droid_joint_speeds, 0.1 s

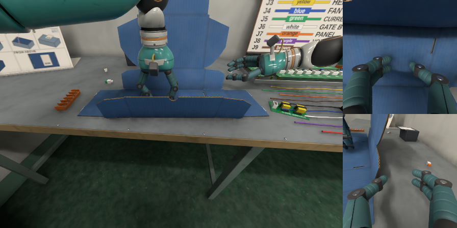R joints 59 55 -60 54 157 -50 -21, 630 -233 850, 41 83 -39, 91 -36 19, 53, tips 0 -36 146, 12 34 147, -12 34 147. L joints 74 27 -57 80 64 -94 -29, 499 40 819, 1 0 -100, 1 100 0, 36, tips 0 27 145, 12 -25 146, -12 -26 146. Torso joints 468. Base. Head 0 42. Camera 190 0 1024, 74 0 -67, 0 -100 0

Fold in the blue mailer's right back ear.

[0.00, 0.02, 0.00, 0.05, 0.00, 0.03, 0.01, 0.58, 0.000, 0.000, 0.000, 0.000, 0.000, 0.000, 0.000, 0.000, 0.000, 0.01, 0.00, 0.00, -0.01, 0.00, 0.01, -0.01, 0.71, 0.000, 0.000, 0.000, 0.000, -0.010, 0.004, 0.000, 0.000, 0.000, -0.002, 0.000, 0.000, 0.00, 0.00, 0.00]
